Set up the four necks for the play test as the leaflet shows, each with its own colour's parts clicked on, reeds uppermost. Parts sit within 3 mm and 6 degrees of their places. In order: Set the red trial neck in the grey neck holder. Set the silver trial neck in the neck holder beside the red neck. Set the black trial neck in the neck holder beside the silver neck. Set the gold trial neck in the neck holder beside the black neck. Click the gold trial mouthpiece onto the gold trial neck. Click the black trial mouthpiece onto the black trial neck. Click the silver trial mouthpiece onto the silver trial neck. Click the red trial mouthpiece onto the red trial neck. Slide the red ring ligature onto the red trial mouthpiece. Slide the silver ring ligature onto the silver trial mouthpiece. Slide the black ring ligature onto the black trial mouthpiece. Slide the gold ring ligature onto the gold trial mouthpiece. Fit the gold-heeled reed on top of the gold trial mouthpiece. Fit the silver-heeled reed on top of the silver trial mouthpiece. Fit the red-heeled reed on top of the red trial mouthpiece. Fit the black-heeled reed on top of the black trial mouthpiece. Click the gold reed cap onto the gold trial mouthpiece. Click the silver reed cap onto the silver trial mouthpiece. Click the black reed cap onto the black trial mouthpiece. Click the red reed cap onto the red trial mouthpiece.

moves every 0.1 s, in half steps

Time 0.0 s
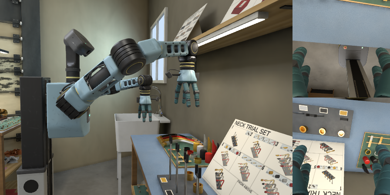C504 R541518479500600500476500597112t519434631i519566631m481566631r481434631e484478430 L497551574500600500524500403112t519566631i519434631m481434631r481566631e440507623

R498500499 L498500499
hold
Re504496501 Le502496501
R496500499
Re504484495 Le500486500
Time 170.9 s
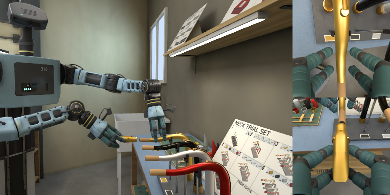C504 R473559472579560512513503401018t519483630i519517630m481505625r481495625e367538423 L514556477516596477509475404027t519522631i519478631m481478631r481522631e456501549

Ri498454462
Ri498454462
Ri498454462 Lt500495500i500505500m500505500r500495500
Ri498454462 L497498503
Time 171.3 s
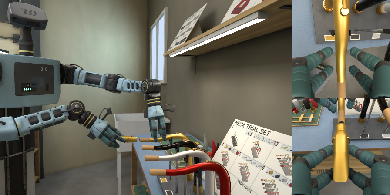C504 R473559472579560512513503401018t519483630i519517630m481505625r481495625e367538423 L513556477516596477509475403026t519521631i519479631m481478631r481521631e456501549

Ri498454462 Lt500495500i500506500r500495500
Ri498454462 Lt500495500i500506500m500505500r500494500
Ri498454462 Lt500495500i500505500m500505500r500495500
Ri498454462 Lt500501500i500501500m500505500r500495500
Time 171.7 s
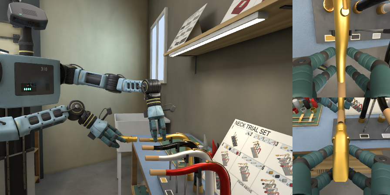C504 R473559472579560512513503401018t519483630i519517630m481505625r481495625e367538423 L513556477516596477509475403016t519516631i519484632m481484631r481516631e456501549

Ri498454462 Lt500498499i500503498m500501499r500498499
Ri498454462 Lt500494498i500510496m500507497r500492497
Ri498454462 Lt500487495i500519492m500516493r500483492
Ri498454462 Lt500478489i500532482m500531483r500469482
Ri498454462 L496498499502500501500t500469481i500544467m500542469r500458468
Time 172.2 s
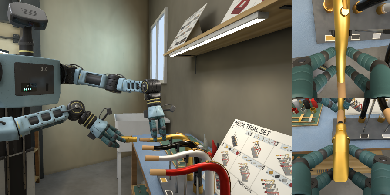C504 R473559472579560512513503401018t519483630i519517630m481505625r481495625e367538423 L513556477516596477509475403013t519514631i519485631m481486631r481513631e456501549

Ri498454462 Li500544466m500542468r500458467
Ri498454462
Ri498454462 Li500544466
Ri498454462 L496498501
Ri498454462
Ri498454462
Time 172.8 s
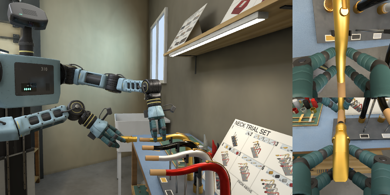C504 R473559472579560512513503401018t519483630i519517630m481505625r481495625e367538423 L513556477515596478509476403012t519513630i519485631m481486630r481512630e456500548

Ri498454462
Ri498454462
Ri498454462
Ri498454462
Ri498454462 L494496498
Ri498454462
Ri498454462
Ri498454462
Ri498454462
Ri498454462
R498500499i498454462
R503500499497500501500i498454462
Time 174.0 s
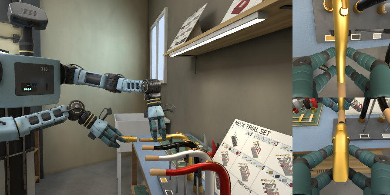C504 R474560472579560512513503401018t519483630i519517630m481505625r481495625e367538423 L513556477515596478509476403012t519513630i519485631m481486630r481512630e456500548

R509502499i498454462
R510500501i498454462
R510500501i498454462
R510498501i498454462 L493498502
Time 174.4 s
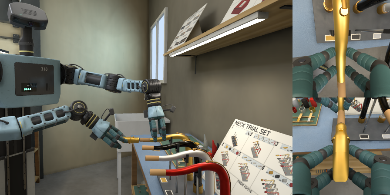C504 R476560472579561511513502401018t519483630i519517630m481505625r481495625e368537424 L513556477515596478509476403012t519513630i519485631m481486630r481512630e456500548

R510498501i498454462
Ri498454462
R504496501i498454462
R496498499i498454462 L496498501
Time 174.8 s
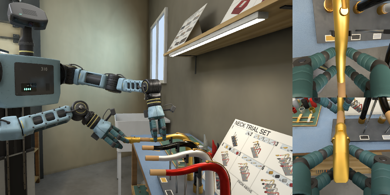C504 R477560472579561511513502401018t518483630i519517630m481505625r481495625e369537424 L514556477515596478509476403012t519513630i519485631m481486630r481512630e456500548

Ri498454462
Ri498454462
Ri498454462
Ri498454462
Ri498454462
R496496501i498454462 L496498499
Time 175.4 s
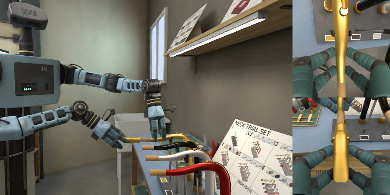C504 R477560472579561512513502401018t519483630i519517630m481505625r481495625e369537424 L514556477515596478509476403012t519513630i519485631m481486630r481513630e456500548

R493492502499500502500i498454462 L494498498t500471483m500542467
R493490502499502504500i498454462 L494498498
R499492504i498454462
R503496503i498454462
